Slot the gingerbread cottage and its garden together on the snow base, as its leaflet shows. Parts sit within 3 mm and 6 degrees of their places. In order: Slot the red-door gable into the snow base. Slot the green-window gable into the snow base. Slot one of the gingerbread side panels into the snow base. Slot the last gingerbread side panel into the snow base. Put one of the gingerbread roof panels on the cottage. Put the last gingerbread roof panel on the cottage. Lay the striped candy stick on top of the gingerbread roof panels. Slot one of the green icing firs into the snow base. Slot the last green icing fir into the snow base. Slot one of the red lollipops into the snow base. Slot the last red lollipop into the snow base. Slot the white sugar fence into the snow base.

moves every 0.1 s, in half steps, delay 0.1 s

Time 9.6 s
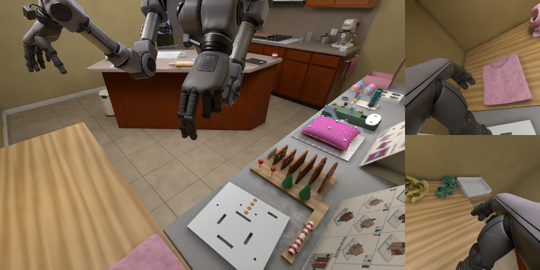C534 R380539404498600491403500526096t515488623i526605624m505606625r484606622l460602603e441548445 L503551340503600495538504593079t515501625i525407625m505406625r489460566l473463560e523564415

L583562523494476490500t500489500i499511500m500511500
L582562525495476488500t500489500i499511500m500511500
L584560526498476487500t500489500i499511500m500511500
L584558526500476488500t500490500i499511500m500511500
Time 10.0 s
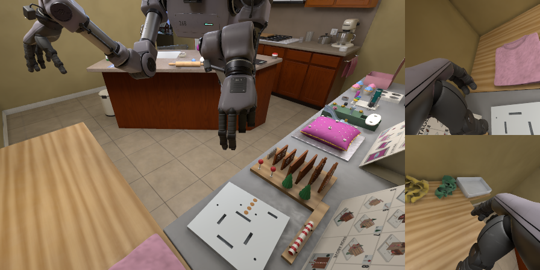C534 R380539404498600491403500526096t515488623i526605624m505606625r484606622l460602603e441548445 L521564345511599491521507597053t515487624i523420626m505419625r489460566l473463560e540573427

L586556527502474488500t500491500i499511500m500511500
L585556528503474486500t500490500i499508500m500511500
L585554528503474486500t500491500i499506500m500505500
L585552528505472487500t500496500i500504500m500504500
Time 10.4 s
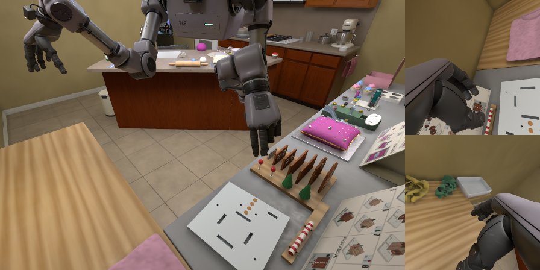C534 R380539404498600491403500526096t515488623i526605624m505606625r484606622l460602603e441548445 L541577351521598495503505600028t515476625i522433626m505433625r489460566l473463560e559576438

L588548528508472486500t500496500
L588546530508474486500t500495499i500504499m500504499r500500499l500500499
L592546532508472486500t500499500i500501500m500501500r500499500
L592544532509472489500t500499500r500500501
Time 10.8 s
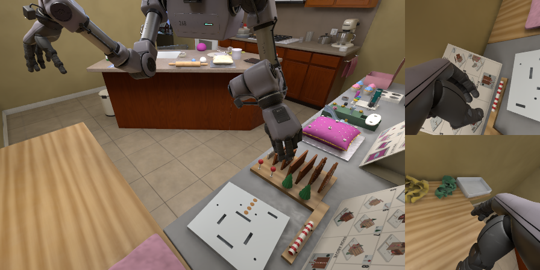C534 R380539404498600491403500526096t515488623i526605624m505606625r484606622l460602603e441548445 L560587357531595504483501599017t515470624i522437626m505437625r489460566l473463560e578573444

L588540530508474490500t500501500i500499500r500500501
L590538531508476490500l500500501
L592538532508476490500
L596538532506474489500
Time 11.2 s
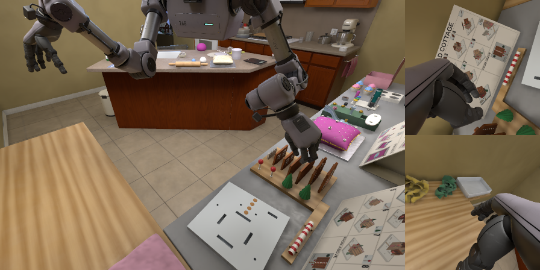C534 R380539404498600491403500526096t515488623i526605624m505606625r484606622l460602603e441548445 L580597365536592516463498593016t515469624i522437625m505438625r489460567l473463559e598563448

L594536533504476493500
L592536532503478495500
L595534531503478495500
L593534531501480494500
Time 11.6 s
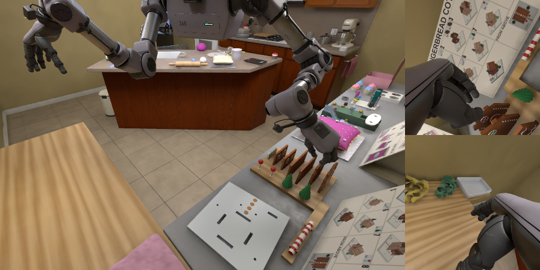C534 R380539404498600491403500526096t515488623i526605624m505606625r484606622l460602603e441548445 L601605372538589526447497585016t515469624i522437625m505438625r489460567l473463560e617547447

L583532527500482496500
L565530522499484497500
L542526514499490497500
L525524509499494497500
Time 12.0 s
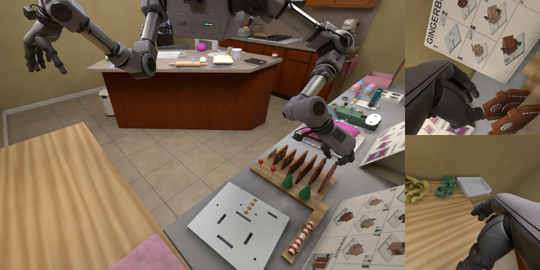C534 R380539404498600491403500526096t515488623i526605624m505606625r484606622l460602603e441548445 L619612378536587532436499576016t515469624i522437625m505438625r489460567l473463560e625532445

hold
L502504501
hold
hold
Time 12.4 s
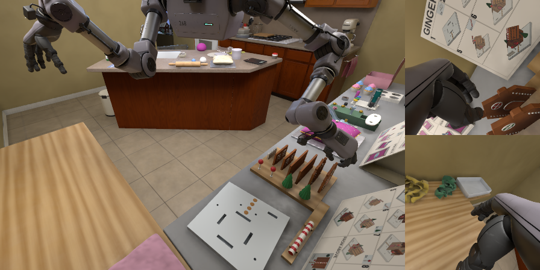C534 R380539404498600491403500526096t515488623i526605624m505606625r484606622l460602603e441548445 L622615380537587533433500575016t515469624i522437625m505438625r489460567l473463560e624535447

L500512500
L502524501
L499532502500498500500
L500532500
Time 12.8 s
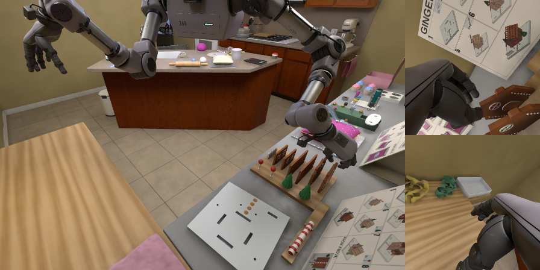C534 R380539404498600491403500526096t515488623i526605624m505606625r484606622l460602603e442548445 L622618380536587533433500575016t515469624i522437625m505438625r489460567l473463560e622539449

L500528500
L499520502
hold
L500502500
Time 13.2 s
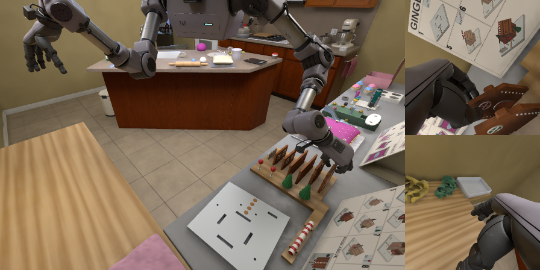C534 R380539404498600491403500526096t515488623i526605624m505606625r484606622l460602603e442548445 L622623380536587533433500574016t515469624i522437625m505438625r489460567l473463560e617547452

hold
Lt500497500i500503500m500504500
Lt500496500i500505500m500505500
Lt500496500m500505500
Lt500496500i500505500m500505500
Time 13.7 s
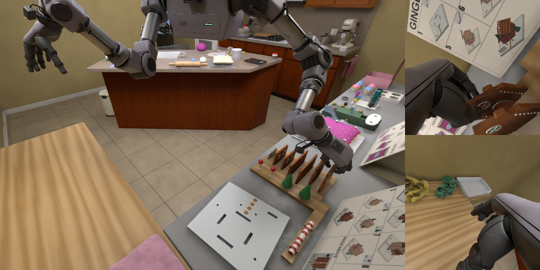C534 R380539404498600491403500526096t515488623i526605624m505606625r484606622l460602603e442548445 L622624380536587533433500574012t515467624i522440625m505440626r489460567l473463560e617547452

Lt500496500i500505500m500505500
Li500505500m500506500
L500496500t500501500m500500499
L500488500t501487495i500506497m500506496r500500498l500500499
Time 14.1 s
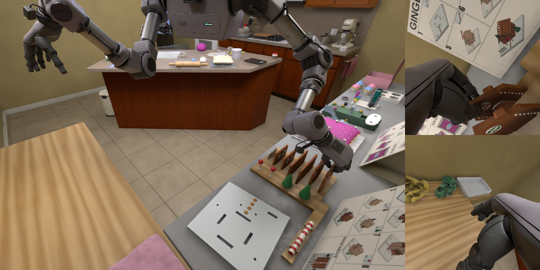C534 R380539404498600491403500526096t515488623i526605624m505606625r484606622l460602603e441548445 L622624380536587533433500574005t515465625i521445626m505445626r489460567l473463560e617547452

L501476498t503473489i499511495m500511493r500500497l500500497
L501466498t504464482i499516492m500516491
L500472500t504467483r500500497
L500486500t504468484i499517492m500516491r500500497l500500498
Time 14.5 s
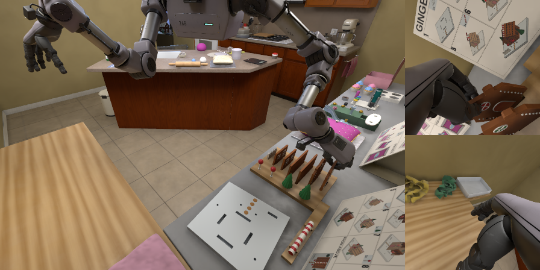C534 R380539404498600491403500526096t515488623i526605624m505606625r484606622l460602603e441548445 L622619380537587533433500574002t515462624i521445625m505446625r489460564l473463558e621542450

L500496500l500500498
Lr500500497l500500498
Ll500500498
L494494494498506499500
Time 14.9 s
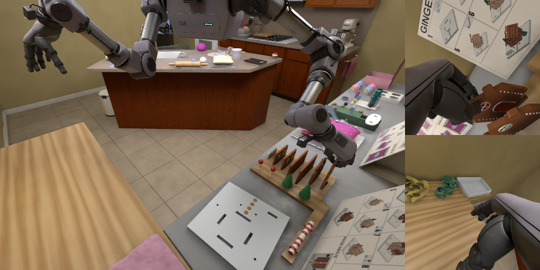C534 R380539404498600491403500526096t515488623i526605624m505606625r484606622l460602603e441548445 L623617380536587533433500574002t515462624i521445625m505446625r489460561l473463555e622539449

L486484481498514499500r500499497l500499498
L474478465496522498500
L459474450493530496500
L446478445493534496500i499518492r500499499l500499498
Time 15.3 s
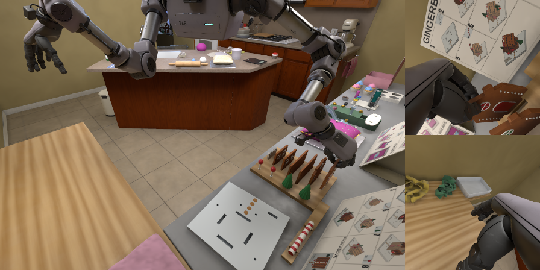C534 R380539404498600491403500526096t515488623i526605624m505606625r484606622l460602603e442548445 L620614375540587528440502580002t515462624i521445625m505446625r488459557l473462553e622539448

L441480442495536497500
L436484446496538498500
L432488458496536498500m500516492r500499499l500499499
L426494468498536499500
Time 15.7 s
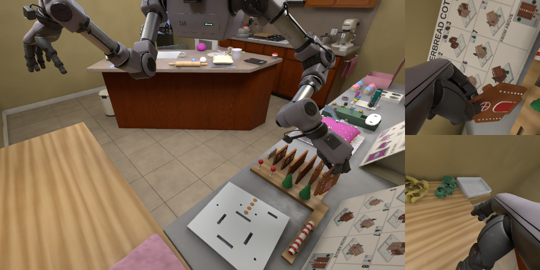C534 R380539404498600491403500526096t515488623i526605624m505606625r484606622l460602603e442548445 L607610363548587513464506593002t515462624i521445625m505446625r488458557l473461551e615548449

L419498476502538501500
L417504484504538502500
L416508490504536502500
L413510493504538502500
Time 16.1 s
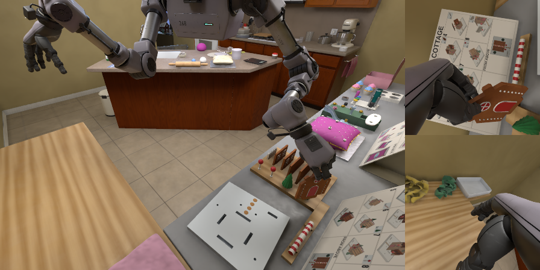C534 R380539404498600491403500526096t515488623i526605624m505606625r484606622l460602603e442548445 L590609357550587500491505599002t515462624i521445625m505446625r488457556l472460551e605559452

L413508493504536502500
L414510491502536501500
L414510489502538501500
L414510489504538502500
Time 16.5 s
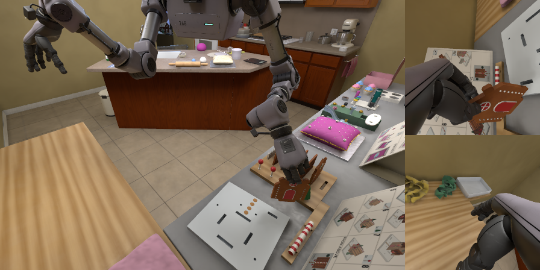C534 R380539404498600491403500526096t515488623i526605624m505606625r484606622l460602603e442548445 L571611355548587489518503598002t515462624i521445625m505446625r488457556l472460551e590569456

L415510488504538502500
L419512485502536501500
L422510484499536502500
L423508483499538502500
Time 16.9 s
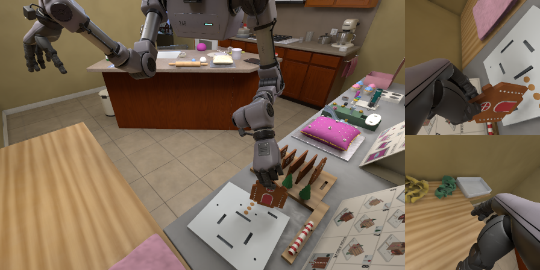C534 R380539404498600491403500526096t515488623i526605624m505606625r484606622l460602603e442548445 L553614352543588478545501589002t515462624i521445625m505446625r488457556l472460551e576575457

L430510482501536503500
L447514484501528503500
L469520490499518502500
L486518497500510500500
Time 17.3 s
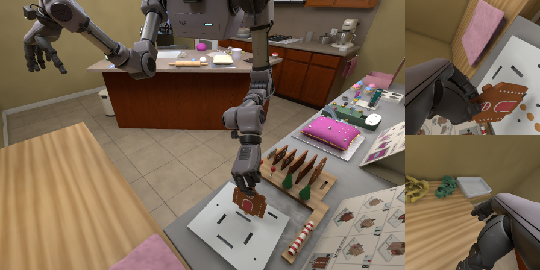C534 R380539404498600491403500526096t515488623i526605624m505606625r484606622l460602603e442548445 L537616348535588468566502575002t515462624i521445625m505446625r488457556l472460551e566577455

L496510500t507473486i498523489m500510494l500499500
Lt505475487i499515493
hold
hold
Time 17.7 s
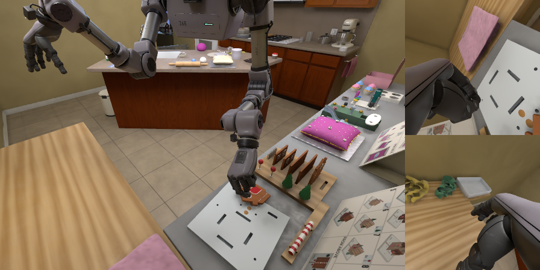C534 R380539404498600491403500526096t515488623i526605624m505606625r484606622l460602603e442548445 L535619347534588466569501572000t515455621i521449624m505453622r488457556l472460551e565578455

Lt504474486i499516493
L499508502507500499500t504478489i499513494m500508495r500500501l500501501
L499520506522496498500t502493496i500502498m500498499r500501504l500502504
L498528508530494496500t501512502i501491500m500487502r500503507l501502506
